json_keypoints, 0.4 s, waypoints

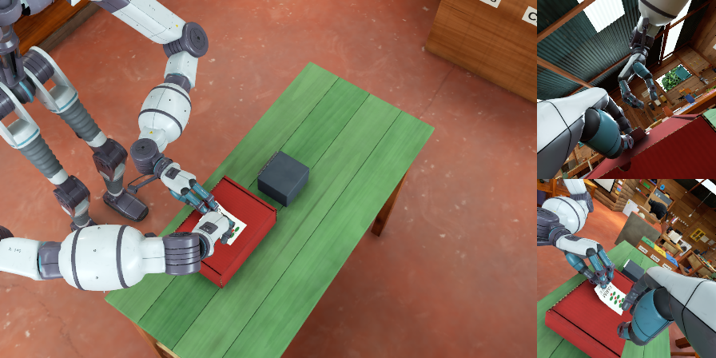R 777 -90 170, 0 4 -100, -7 100 4, 25, tips 21 35 154, 29 81 155, 6 81 155. L 686 -7 112, 84 -1 -54, -54 2 -84, 0, tips 22 -50 152, 30 -66 154, 6 -66 153. Base. Camera 1234 -491 1565, -28 40 -87, 81 58 0
{"right": {"points": [776.7, -94.0, 289.6, 778.9, -112.1, 168.9, 775.7, -66.9, 170.5], "thumb": [20.9, 35.3, 153.6], "index": [29.4, 80.8, 155.0], "middle": [6.0, 81.2, 154.5]}, "left": {"points": [584.8, -5.9, 176.4, 680.4, -6.9, 103.2, 691.2, -7.4, 120.0], "thumb": [21.8, -50.2, 152.2], "index": [29.7, -66.1, 153.8], "middle": [6.4, -65.8, 153.3]}, "base": [0.0, 0.0, 0.000]}

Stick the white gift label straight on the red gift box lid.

{"right": {"points": [776.4, -23.3, 252.5, 778.6, -41.7, 131.8, 775.3, 3.3, 133.4], "thumb": [21.0, 36.0, 153.6], "index": [29.4, 80.1, 155.0], "middle": [6.0, 81.3, 154.5]}, "left": {"points": [584.7, -5.3, 176.0, 680.2, -6.4, 102.6, 691.0, -6.8, 119.4], "thumb": [22.0, -62.2, 148.1], "index": [29.3, -57.2, 150.2], "middle": [6.1, -60.4, 150.5]}}
